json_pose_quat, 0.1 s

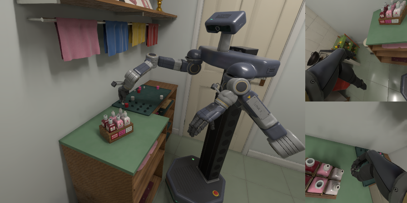R 596 -176 211, 1 -5 -100, 29 -95 5, 4, tips 16 35 124, 24 54 125, 7 54 125, -10 43 56, -22 42 51. L 293 294 264, 0 0 -100, -100 0 0, 96, tips 15 12 123, 21 -106 124, 4 -106 125, -13 -107 122, -28 -104 102. Base. Camera 677 765 678, -26 -85 -45, -96 28 4
{"right": {"position": [0.596, -0.176, 0.211], "rotation": [0.023, 0.989, 0.149, 0.000], "gripper": 0.004, "thumb": [0.016, 0.035, 0.124], "index": [0.024, 0.054, 0.125], "middle": [0.007, 0.054, 0.125], "ring": [-0.010, 0.043, 0.056], "little": [-0.022, 0.042, 0.051]}, "left": {"position": [0.293, 0.294, 0.264], "rotation": [0.000, 0.707, -0.707, -0.001], "gripper": 0.096, "thumb": [0.015, 0.012, 0.123], "index": [0.021, -0.106, 0.124], "middle": [0.004, -0.106, 0.125], "ring": [-0.013, -0.107, 0.122], "little": [-0.028, -0.104, 0.102]}, "base": [0.000, 0.000, 0.000]}

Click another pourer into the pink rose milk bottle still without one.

{"right": {"position": [0.618, -0.130, 0.216], "rotation": [0.023, 0.983, 0.181, 0.003], "gripper": 0.000, "thumb": [0.017, 0.044, 0.121], "index": [0.023, 0.049, 0.124], "middle": [0.006, 0.048, 0.122], "little": [-0.021, 0.042, 0.051]}}
